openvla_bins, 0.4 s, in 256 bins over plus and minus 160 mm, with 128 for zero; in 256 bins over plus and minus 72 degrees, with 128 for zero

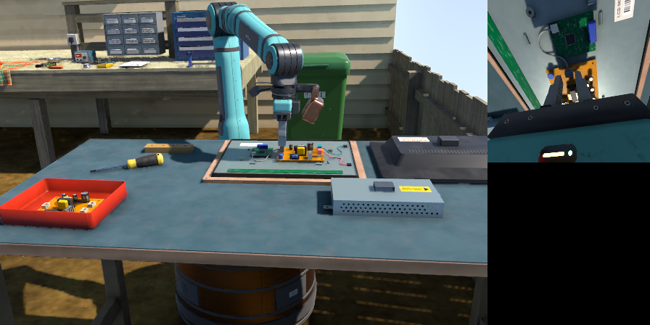R 109 -63 1303, 1 94 34, 14 -34 93, 25. Base. Camera 1296, -4 -94 -33

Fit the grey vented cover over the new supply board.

165 130 68 129 163 140 147 128 128 128
